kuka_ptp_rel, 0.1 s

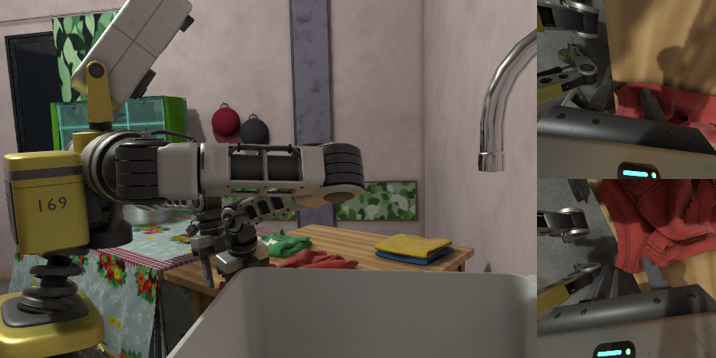R joints 87 30 -116 127 -121 60 15, 315 -42 15, 15 22 -96, 99 0 15, 57. L joints 56 40 -80 126 60 -85 -8, 318 81 18, 5 -17 -98, 100 0 5, 51. Torso joints 307. Base. Camera -169 -877 400, 56 82 -12, 82 -56 -5

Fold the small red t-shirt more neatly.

R: PTP_REL {A1 -0.18, A2 -0.04, A3 -0.09, A4 -0.12, A5 -0.22, A6 -0.07, A7 0.02}
L: PTP_REL {A1 -0.06, A2 0.01, A3 -0.05, A4 -0.04, A5 -0.08, A6 0.07, A7 -0.03}
